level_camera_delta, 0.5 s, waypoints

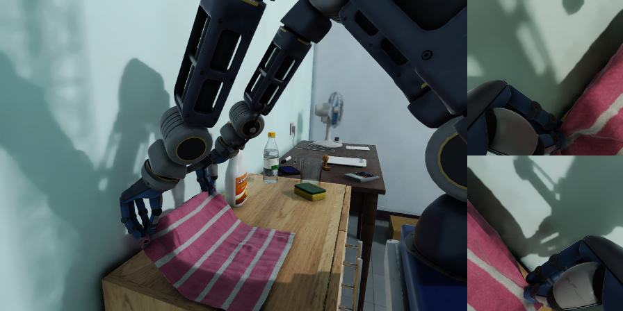R -70 254 714, 1 100 -1, -91 1 41, 0, tips 13 31 105, 19 41 105, 4 42 106, -11 38 102. L -167 254 495, 0 100 -1, 91 -1 -40, 0, tips 11 -29 104, 18 -38 104, 4 -39 105, -11 -38 102. Camera 352, 0 22 98, 100 0 0

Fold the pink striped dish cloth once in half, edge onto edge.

R495455507501500501500t503526488i497487494m500492496r500500500 L495456505500500500500t504479491i497512495m500506496r500500500
